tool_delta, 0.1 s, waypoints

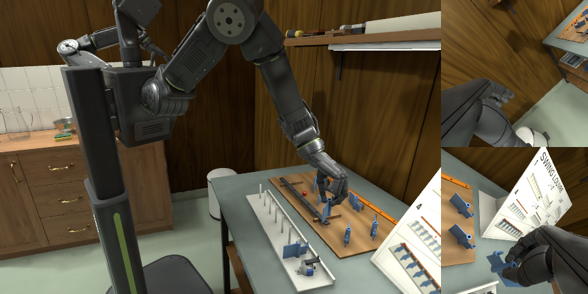R 249 350 520, -11 97 -22, 84 -3 -54, 6, tips 13 31 105, 20 49 105, 5 50 106, -8 34 52, -18 34 47. L -297 79 1292, 0 100 -1, -99 0 -17, 81, tips 13 10 103, 18 -89 104, 3 -90 105, -11 -90 102, -24 -88 86. Camera 1310, -1 36 93, 100 4 0

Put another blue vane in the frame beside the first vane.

R491445526514498551494t500505499i500498499m500497498r500500501l500500500 L501501500t500500500
